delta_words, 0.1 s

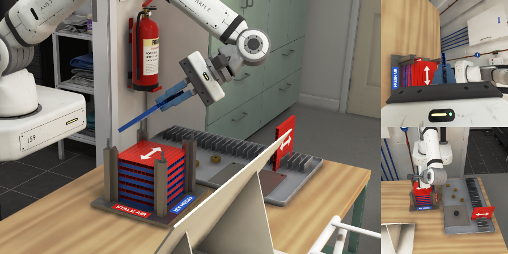R -47 392 1191, -84 53 -13, -55 -79 27, 8. Base. Camera 643, 1 35 94, 100 -3 0

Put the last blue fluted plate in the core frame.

R left 1 down 3 away 1 tipaway 0 close 3
